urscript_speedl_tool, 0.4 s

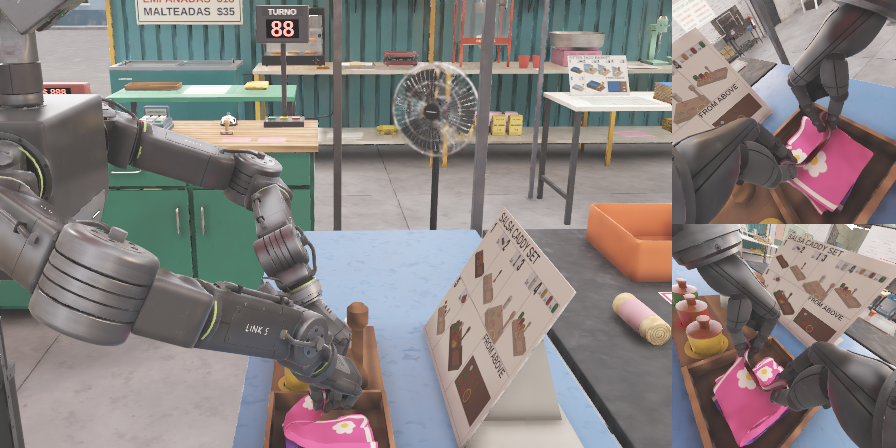R -18 567 926, -24 93 29, 87 7 49, 0, tips 13 32 105, 20 41 105, 5 42 106, -8 35 49, -18 34 45. L -23 567 1001, -17 97 -15, -97 -14 22, 0, tips 13 -32 105, 20 -42 105, 4 -38 106, -9 -36 47, -19 -35 43. Base. Camera 670, 0 31 95, 100 0 0

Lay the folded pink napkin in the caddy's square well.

speedl(in_tool([-0.052, 0.073, 0.045, 0.20, 0.04, 0.11]), a=5) # right
rq_move(255) # right
set_thumb([0.000, 0.011, -0.005]) # right
set_index([-0.001, -0.004, -0.002]) # right
set_middle([0.000, 0.000, 0.000]) # right
set_ring([0.000, 0.003, -0.005]) # right
set_little([0.000, 0.002, -0.003]) # right
speedl(in_tool([-0.026, -0.082, 0.053, -0.25, -0.08, -0.12]), a=5) # left
rq_move(255) # left
set_thumb([0.000, 0.000, 0.000]) # left
set_index([0.000, 0.000, 0.000]) # left
set_middle([0.000, 0.000, 0.000]) # left
set_ring([0.000, 0.000, 0.000]) # left
set_little([0.000, 0.000, 0.000]) # left
set_base([0.000, 0.000, 0.000])
